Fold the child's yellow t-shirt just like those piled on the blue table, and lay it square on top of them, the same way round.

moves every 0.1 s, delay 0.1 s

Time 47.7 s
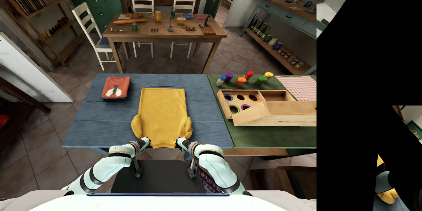C555 R523641282500600500443500582002t513532604i518547605m503547605e581616205 L479641283501600500440501420002t513468605i518453606m503453605e407618225 E500550

R502496502t500488500i500511500m500512500 L501495501
R503495504500498500500t500488500i500512500m500512500 L501494503500501500500
R503494505500498500500 L501493504500502500500
R504493506500498500500 L500492506500503501500
R505493507 L500491508
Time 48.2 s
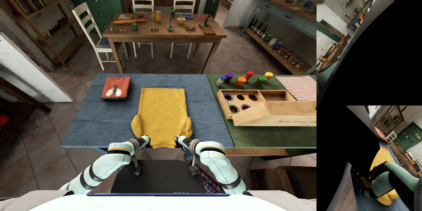C555 R524638284500600500440500580027t513520604i518559605m503559605e582617210 L479638285500600500438500422002t513468605i518453606m503453605e407618229 E500550

R506492508500499500500 L499490510500502500500
R508492509500498500500 L497489513500503500500
R511492511500498500500 L495488517500504500500
R513492512 L495488519500504500500
R513493512500499500500 L494490521500504500500
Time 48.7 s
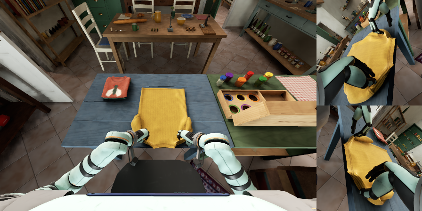C555 R528634289500600500438500578028t513519604i518560605m503560605e584618216 L477633292500600500434500425002t513468605i518453606m503453605e406617237 E500550

R513494512 L493492523500505500500
R512495510500499500500 L494494523500504500500
R511496509 L495497523500504500500
R510497508 L495499523500504500500
R509498508 L495500523501503500500
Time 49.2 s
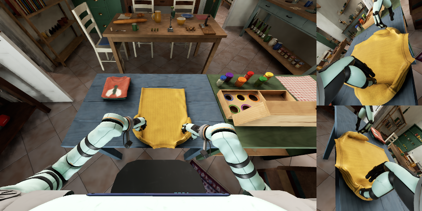C555 R534631296500600499436501577028t513519604i518560605m503560605e589616222 L473630305500600500428500431002t513468605i518453606m503453605e402613249 E500550

R509498507e498502513 L496500523501503500500
R508498505 L497501521500503500500
R507499505 L497502520500503500500
R506500504 L498502519501503501500
R505499503 L499502516
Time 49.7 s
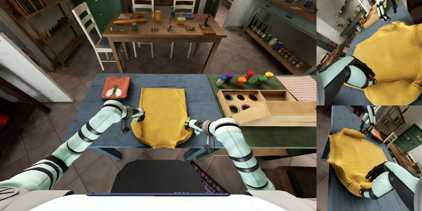C555 R538630300500600500437501577028t513519604i518560605m503560605e591616225 L471631318500600500424500435002t513468605i518453606m503453605e401609258 E500550

R505499502 L499502513500501500500
L499500507
L500500501
R501500499
hold
